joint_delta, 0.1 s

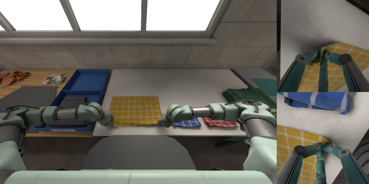R joints 62 46 -102 125 68 -85 -49, 378 -176 847, 19 7 -98, -94 31 -16, 0, tips 0 -6 146, 1 9 147, -9 -2 147. L joints 58 52 -95 123 67 -81 -25, 392 211 850, 22 -10 -97, 61 79 6, 0, tips 0 6 147, 7 -5 149, -7 -1 148. Torso joints 469. Base. Head 0 49. Camera 104 0 1502, 66 0 -75, 0 -100 0

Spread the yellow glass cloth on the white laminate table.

R499503500503498500500532t500479500i523505499m485515499 L497505499506496500501531t500520499i516492497m483487498 B500500500
